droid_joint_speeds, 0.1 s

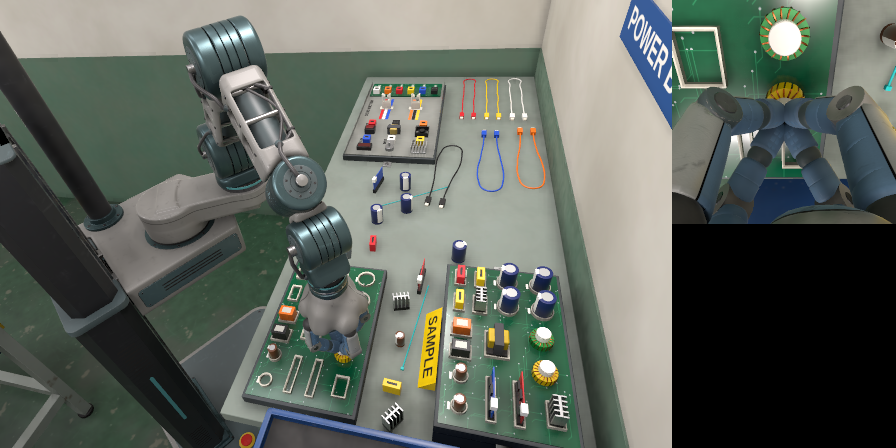R joints 27 74 27 109 0 44 -1, 136 -446 868, 0 0 -100, -18 -98 0, 3, tips 0 -11 156, 12 0 156, 0 11 156, -11 0 156. Torso joints 581. Base. Camera -80 -801 1531, 42 60 -68, 75 -65 -12

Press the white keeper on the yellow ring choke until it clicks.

[0.00, 0.00, -0.01, 0.00, 0.00, 0.00, 0.00, 1.00, 0.000, 0.000, 0.000, 0.000, 0.000, 0.000, 0.000, 0.000, 0.000, 0.000, 0.000, 0.000, -0.002, 0.000, 0.000, 0.00]
